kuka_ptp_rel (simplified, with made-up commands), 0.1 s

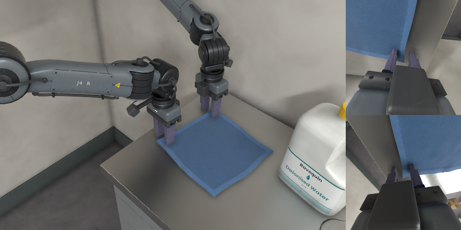R joints 8 1 -72 74 -16 -74 4, 215 101 834, 7 -1 -100, 99 -12 7, 35. L joints -30 12 1 101 -25 -64 -69, 237 282 834, 7 -1 -100, -99 12 -7, 35. Torso joints 655. Base. Camera 671 -366 1521, -50 54 -68, 73 69 2

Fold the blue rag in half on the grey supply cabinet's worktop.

R: PTP_REL {A1 0.06, A2 0.03, A3 0.34, A4 0.05, A5 -0.21, A6 -0.05, A7 -0.14}
R: GRIP(19.3)
L: PTP_REL {A1 0.42, A2 -0.08, A3 -0.02, A4 -0.22, A5 -0.10, A6 -0.18, A7 0.02}
L: GRIP(19.7)
